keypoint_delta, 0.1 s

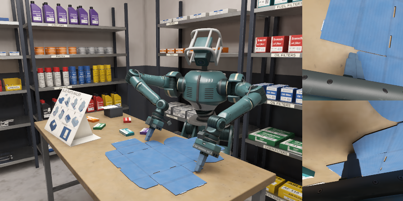R -29 485 1287, -43 86 -26, 52 0 -85, 0. L 191 487 933, -41 87 -27, -54 1 84, 0. Base. Camera 1303, 0 20 98, 100 1 0

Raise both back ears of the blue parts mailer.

R501488497500500500505499493 L498501502498500503498500502 B500500500
